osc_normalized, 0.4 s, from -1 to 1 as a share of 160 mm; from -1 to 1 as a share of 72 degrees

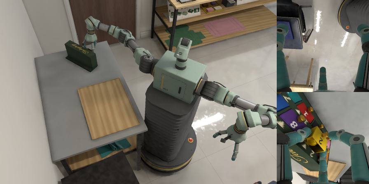R -53 -793 112, 24 0 -97, -42 90 -10, 45, tips 0 -36 147, 19 11 144, -29 18 147. L 299 426 310, 0 0 -100, 0 -100 0, 142, tips 0 82 147, 71 -41 147, -71 -41 147. Base. Camera 1041 306 1467, -53 -31 -79, -52 86 1

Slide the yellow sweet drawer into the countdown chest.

[0.003, 0.002, -0.003, 0.000, 0.000, 0.000, 0.58, 0.000, 0.000, 0.000, 0.000, 0.000, 0.000, 0.000, 0.000, 0.000, 0.000, 0.000, 0.000, 0.000, 0.000, 0.000, -1.00, 0.000, 0.000, 0.000, 0.000, 0.000, 0.000, 0.000, 0.000, 0.000, 0.000, 0.000, 0.000]
